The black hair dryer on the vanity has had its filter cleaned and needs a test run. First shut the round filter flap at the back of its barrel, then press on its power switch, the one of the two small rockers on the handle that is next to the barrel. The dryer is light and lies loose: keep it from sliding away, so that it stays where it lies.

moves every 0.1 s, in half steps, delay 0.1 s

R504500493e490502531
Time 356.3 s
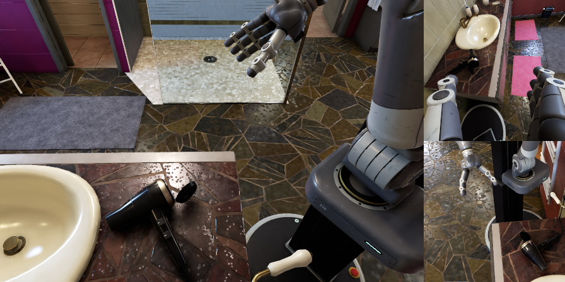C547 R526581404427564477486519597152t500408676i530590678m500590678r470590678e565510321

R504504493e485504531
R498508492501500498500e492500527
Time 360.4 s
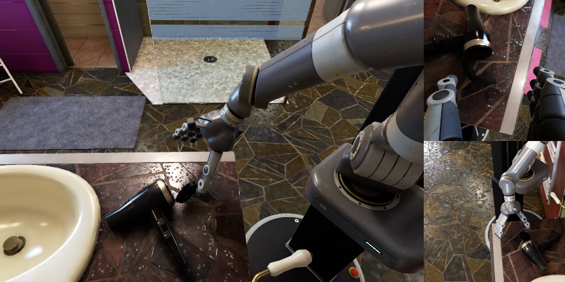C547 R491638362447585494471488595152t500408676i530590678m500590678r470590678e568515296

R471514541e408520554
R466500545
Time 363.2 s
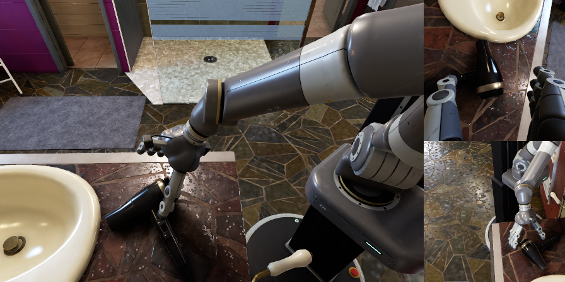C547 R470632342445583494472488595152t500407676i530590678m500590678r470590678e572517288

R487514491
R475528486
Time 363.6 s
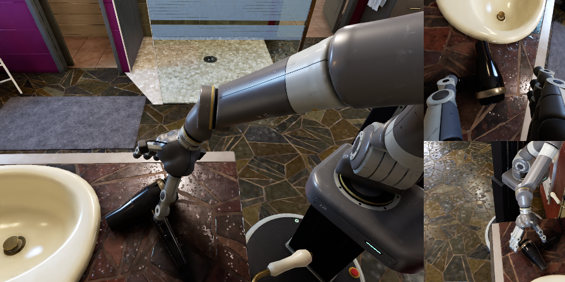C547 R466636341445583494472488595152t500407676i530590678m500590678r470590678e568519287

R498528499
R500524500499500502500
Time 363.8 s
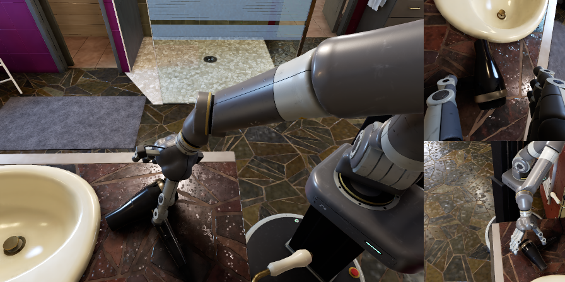C547 R466639341445583494472488595152t500407676i530590678m500590678r470590678e564521286

R501518498
R501512498
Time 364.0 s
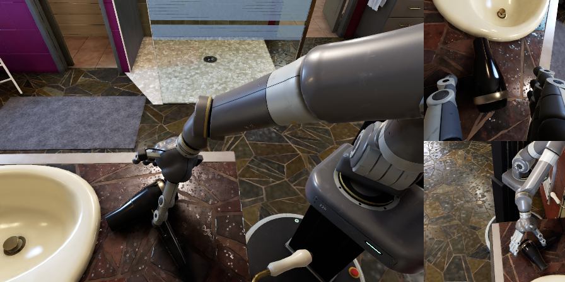C547 R465642341445583494472489595152t500407676i530590678m500590678r470590678e562522286

hold
hold
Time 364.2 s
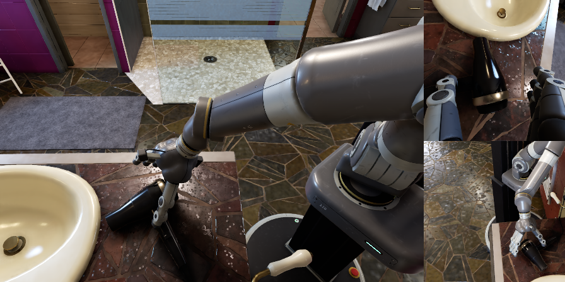C547 R465643341444583493472489595152t500406675i530590678m500590678r470590678e560523286

hold
R502480496t500502501
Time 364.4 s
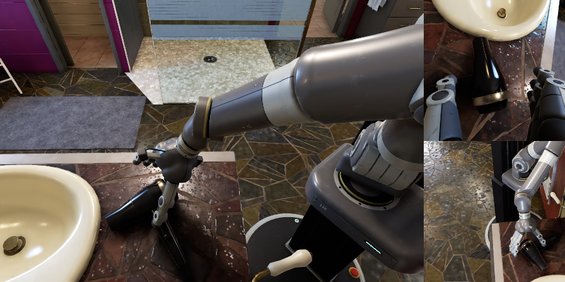C547 R465643341445583493472490596152t500406675i530590678m500590678r470590678e560523287

R503452495
R509424496504498502500
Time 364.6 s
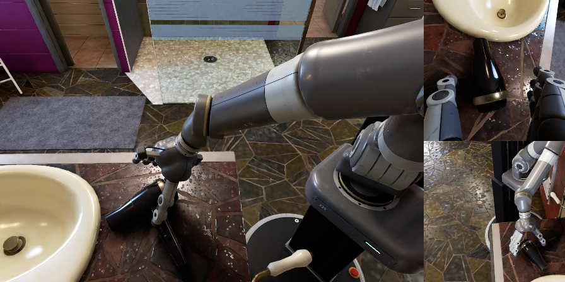C547 R465640341445583493472489595152t500407676i530590678m500590678r470590678e561522287

R518410496e539474520
R531410497t500499500e543480510
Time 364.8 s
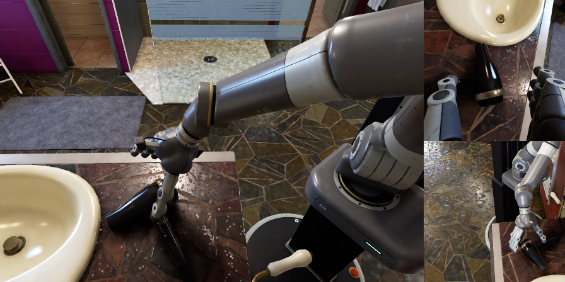C547 R466631341444583493472489595152t500408676i530590678m500590678r470590678e568518289

R540418497
R542432498
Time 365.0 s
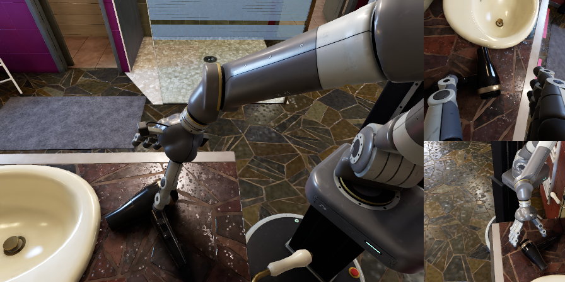C547 R470621341444583493472488595152t500407676i530590678m500590678r470590678e577515289

R535450499
R522476498t500501500
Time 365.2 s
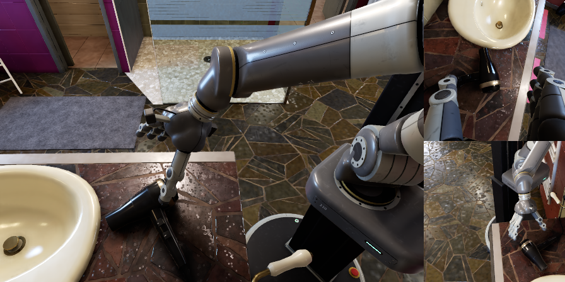C547 R474614342444582493472488595152t500407676i530590678m500590678r470590678e585514287

hold
hold
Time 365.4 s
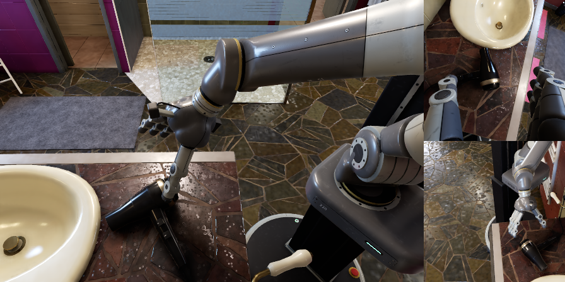C547 R475612342444582494472488595152t500408676i530590678m500590678r470590678e588515284

R504502497
hold
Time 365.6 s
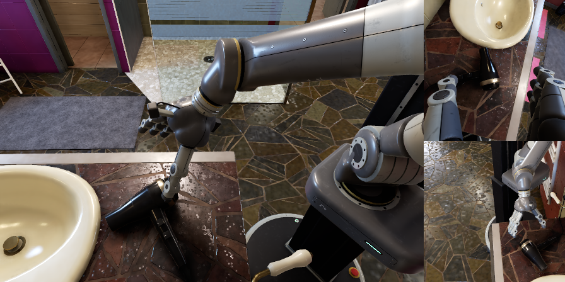C547 R475612342444583494472488595152t500408676i530590678m500590678r470590678e587515284

hold
hold
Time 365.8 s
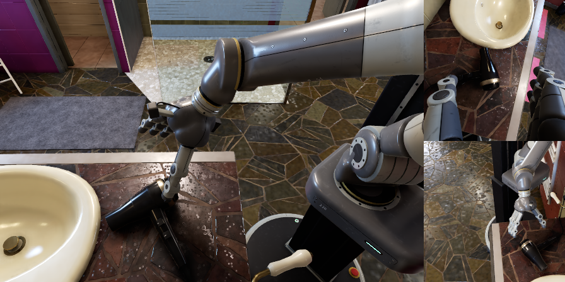C547 R475612342444583494471488595152t500408676i530590678m500590678r470590678e587515284

hold
hold
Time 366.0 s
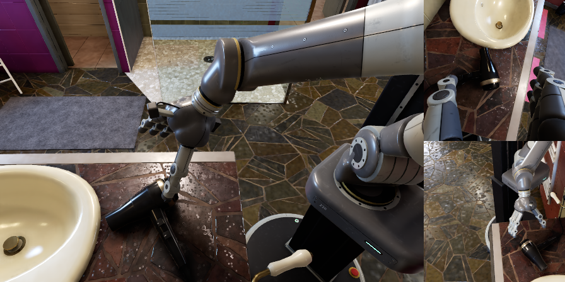C547 R475612342444583494471488595152t500408676i530590678m500590678r470590678e587515284

hold
hold
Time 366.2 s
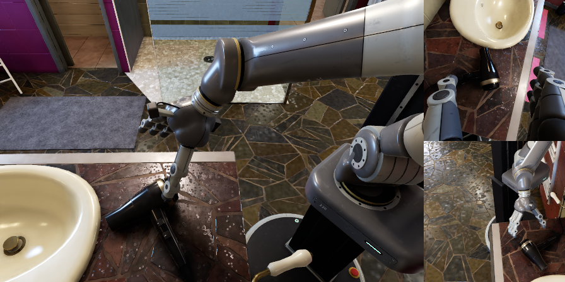C547 R475612342444583494471488595152t500408676i530590678m500590678r470590678e587515284

done
